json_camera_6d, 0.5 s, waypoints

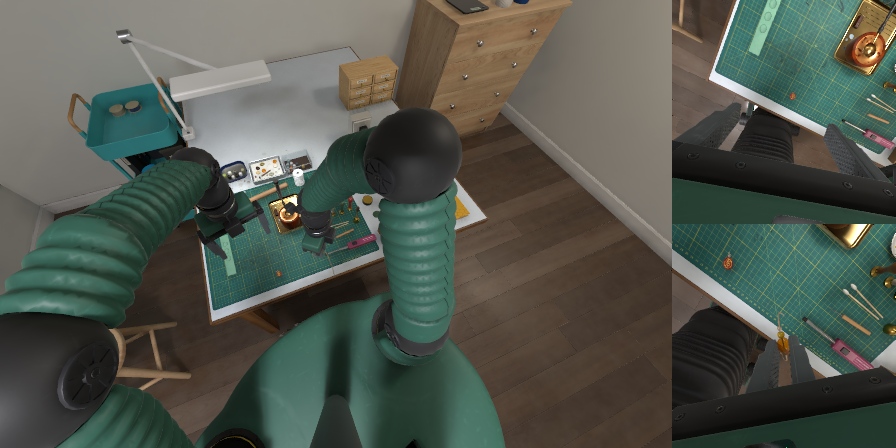R -48 79 767, 0 49 87, 31 -83 47, 15. L -231 42 638, 0 50 87, 81 -51 29, 110. Base. Camera 1589, 0 -50 -87
{"right": {"position": [-0.048, 0.079, 0.767], "rotation": [-0.952, -0.268, 0.150, 0.307, -0.828, 0.469], "gripper": 0.015}, "left": {"position": [-0.231, 0.042, 0.638], "rotation": [-0.587, -0.701, 0.406, 0.809, -0.508, 0.294], "gripper": 0.110}, "base": [0.000, 0.000, 0.000]}

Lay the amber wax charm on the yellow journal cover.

{"right": {"position": [0.014, 0.002, 0.701], "rotation": [-0.925, -0.330, 0.189, 0.380, -0.804, 0.457], "gripper": 0.011}, "left": {"position": [-0.231, 0.042, 0.638], "rotation": [-0.588, -0.701, 0.404, 0.809, -0.509, 0.294], "gripper": 0.110}, "base": [0.000, 0.000, 0.000]}
